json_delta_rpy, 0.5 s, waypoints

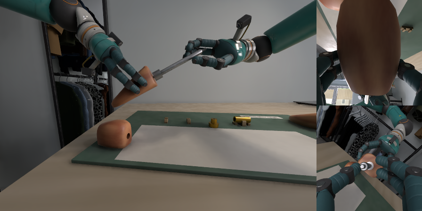R 499 -88 214, -32 94 -15, 72 34 61, 23, tips 0 -21 146, 12 18 147, -12 19 147. L 494 44 144, -2 -71 -70, 100 -3 0, 75, tips 0 47 145, 12 -46 146, -12 -43 146. Base. Head 0 10. Camera 183 0 144, 98 0 -18, 0 -100 0

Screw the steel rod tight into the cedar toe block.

{"right": {"position": {"x": 0.1, "y": 1.4, "z": 1.7}, "rotation": {"roll": -23.3, "pitch": -50.3, "yaw": 45.2}, "grip": 0.17, "thumb": {"thumb_x": 0.0, "thumb_y": 1.3, "thumb_z": 0.3}, "index": {"index_x": 0.0, "index_y": -0.5, "index_z": -0.1}, "middle": {"middle_x": 0.0, "middle_y": -0.2, "middle_z": 0.0}}, "left": {"position": {"x": -0.1, "y": 0.1, "z": 0.6}, "rotation": {"roll": -0.1, "pitch": 0.0, "yaw": 0.0}, "grip": 0.47, "thumb": {"thumb_x": 0.0, "thumb_y": -46.5, "thumb_z": -13.6}, "index": {"index_x": 0.0, "index_y": 38.0, "index_z": -8.9}, "middle": {"middle_x": 0.0, "middle_y": 38.0, "middle_z": -10.7}}, "base": {"forward": 0.1, "left": 0.0, "turn_left": 0.0}, "head": {"pan": -0.1, "tilt": 0.0}}
